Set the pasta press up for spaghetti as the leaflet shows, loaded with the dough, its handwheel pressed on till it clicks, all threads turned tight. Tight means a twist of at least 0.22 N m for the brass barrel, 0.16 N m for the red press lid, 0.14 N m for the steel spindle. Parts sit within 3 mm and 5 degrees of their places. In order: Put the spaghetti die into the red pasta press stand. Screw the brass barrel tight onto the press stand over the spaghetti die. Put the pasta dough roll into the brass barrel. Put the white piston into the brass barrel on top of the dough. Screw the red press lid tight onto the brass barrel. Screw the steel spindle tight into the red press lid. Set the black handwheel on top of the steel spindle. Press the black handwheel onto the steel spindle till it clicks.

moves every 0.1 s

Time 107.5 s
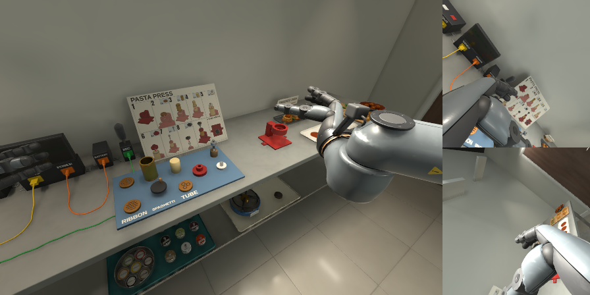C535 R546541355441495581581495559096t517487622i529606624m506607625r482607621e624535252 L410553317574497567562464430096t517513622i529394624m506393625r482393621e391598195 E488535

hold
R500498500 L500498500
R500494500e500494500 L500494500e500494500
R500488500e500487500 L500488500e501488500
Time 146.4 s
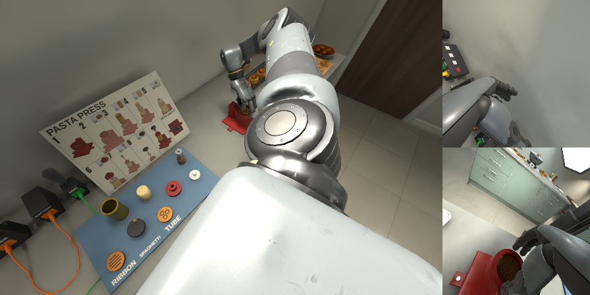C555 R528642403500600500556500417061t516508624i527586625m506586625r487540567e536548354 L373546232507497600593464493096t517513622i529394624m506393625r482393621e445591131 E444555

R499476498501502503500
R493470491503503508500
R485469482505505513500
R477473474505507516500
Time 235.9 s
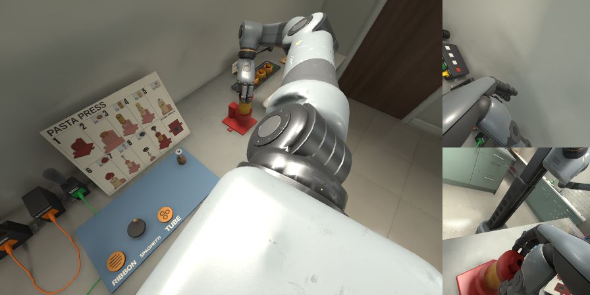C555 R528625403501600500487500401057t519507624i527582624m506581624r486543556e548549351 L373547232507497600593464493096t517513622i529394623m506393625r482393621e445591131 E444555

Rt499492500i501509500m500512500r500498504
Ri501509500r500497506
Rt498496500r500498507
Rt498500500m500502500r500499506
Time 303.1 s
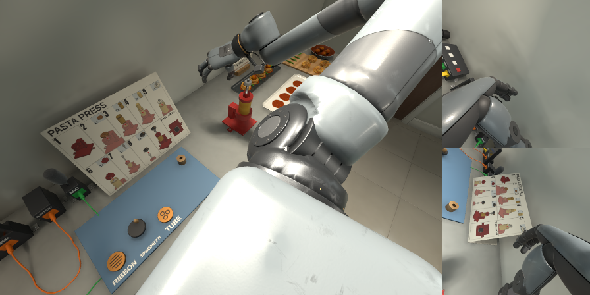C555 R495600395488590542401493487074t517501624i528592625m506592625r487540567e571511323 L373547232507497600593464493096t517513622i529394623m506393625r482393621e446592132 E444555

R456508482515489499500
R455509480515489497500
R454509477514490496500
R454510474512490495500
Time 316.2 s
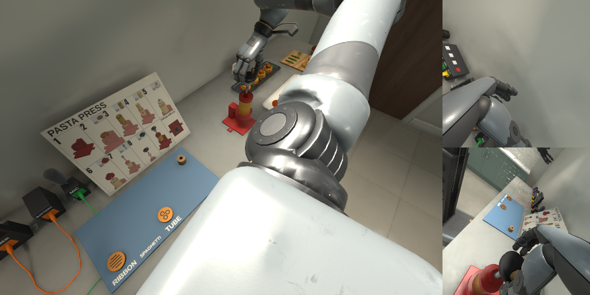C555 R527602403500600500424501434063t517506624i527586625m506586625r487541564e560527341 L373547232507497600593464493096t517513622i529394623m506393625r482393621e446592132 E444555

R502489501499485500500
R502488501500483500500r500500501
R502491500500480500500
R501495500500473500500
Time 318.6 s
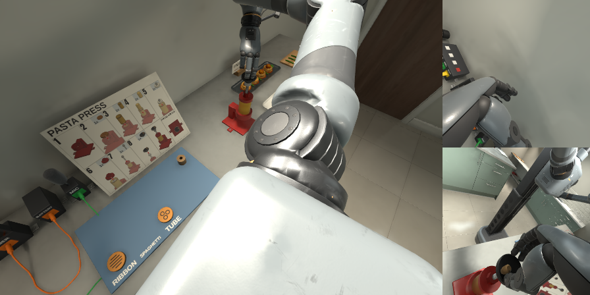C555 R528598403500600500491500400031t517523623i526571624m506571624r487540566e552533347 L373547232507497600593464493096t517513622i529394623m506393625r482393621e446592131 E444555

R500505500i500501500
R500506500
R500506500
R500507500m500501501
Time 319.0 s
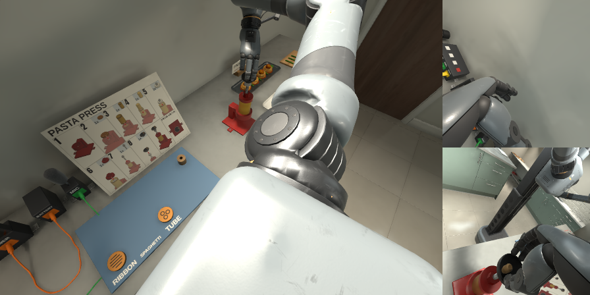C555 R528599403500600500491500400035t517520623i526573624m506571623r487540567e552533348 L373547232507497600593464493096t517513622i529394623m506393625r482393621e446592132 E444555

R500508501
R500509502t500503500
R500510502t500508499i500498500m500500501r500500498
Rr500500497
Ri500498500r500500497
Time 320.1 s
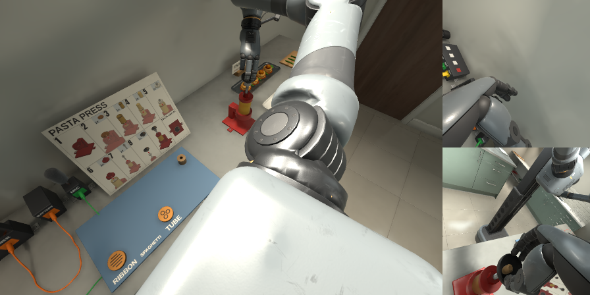C555 R528599404500600501491501400035t516520623i526572625m506571623r487542560e552533349 L373547232507497600593464493096t517513622i529394623m506393625r482393621e446592133 E444555

R500515502r500500499
Rt501508499
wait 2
R500504502t501506500i500501500m500501502
R500492502t501498500i501507500m500508502r500499502
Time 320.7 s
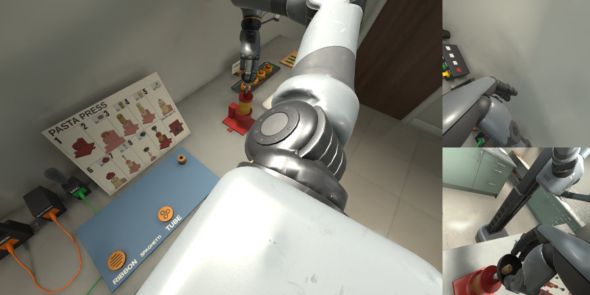C555 R528599404500600501491501400035t516520623i526572624m506571623r487542560e552533349 L373547232507497600593464493096t517513622i529394623m506393625r482393621e446592133 E444555

R499477501501500500500t501487501i501516501m500517502r500499505
R498465498504500500500t500481500i502517500m500518500r500499506
R493464492510500500500r500500505
R487469488515500500500
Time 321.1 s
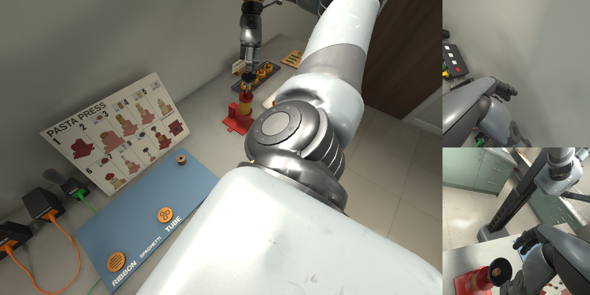C555 R527587402500600508491508401068t517505624i527589625m506590625r487540566e557527344 L373547232507497600593464493096t517513622i529394623m506393625r482393621e446592131 E444555

R482474488517500500500r500500501
R480478488517500500500
R479481488516500500500
R479481487516500500500
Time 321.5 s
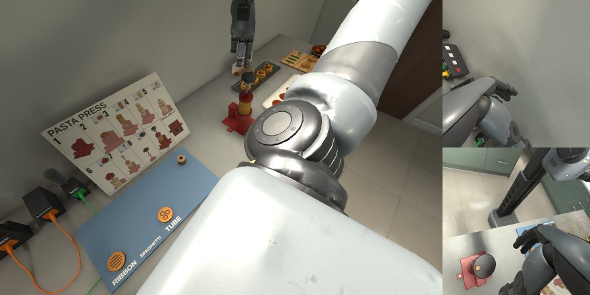C555 R518577398501594534491533406072t517502623i528591625m506591624r487540567e566519334 L373547232507497600593464493096t517513622i529394623m506393625r482393621e446592131 E444555

R479482487516500500500e513493484
R481483487515500501500
R484487490512500501500
R488492493508500500500
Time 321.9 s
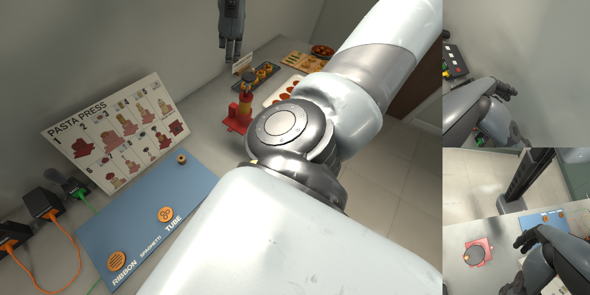C555 R510569394500584554491554416072t517502623i528591625m506591624r487540567e570516328 L373547232507497600593464493096t517513622i529394623m506393625r482393621e446592132 E444555

R494496497504500500500
R498499500
hold
hold
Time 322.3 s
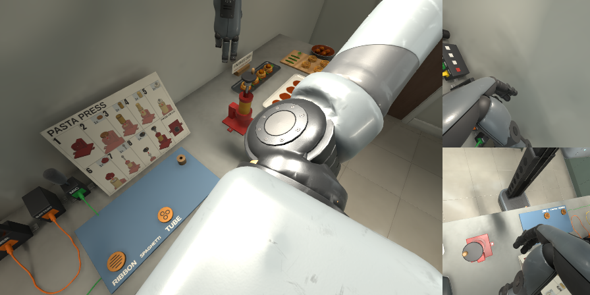C555 R508568393500582557491557418072t517502623i528591625m506591624r487540567e571515327 L373547232507497600593464493096t517513622i529394623m506393625r482393621e446592131 E444555

hold
hold
hold
hold
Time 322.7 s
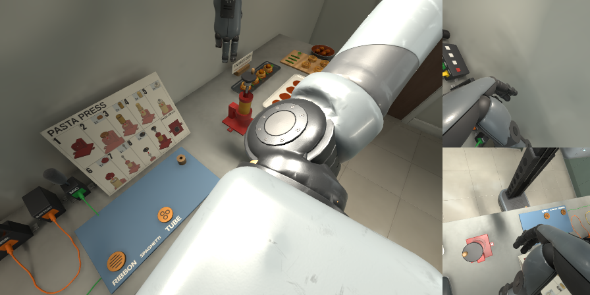C555 R508568393500582557491557418072t517502623i528591625m506591624r487540567e571515327 L373547232507497600593464493096t517513622i529394624m506393625r482393621e446592132 E444555

hold
hold
hold
hold
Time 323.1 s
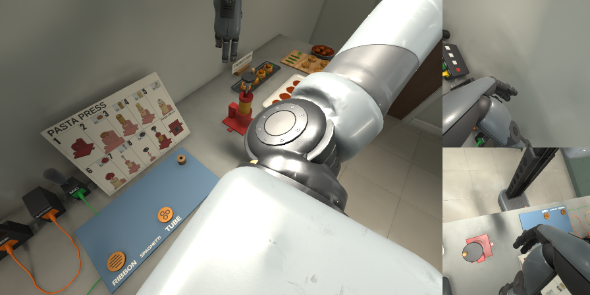C555 R508568393500582557491557418072t517502623i528591625m506591624r487540567e571515327 L373547232507497600593464493096t517513622i529394623m506393625r482393621e446592131 E444555

done
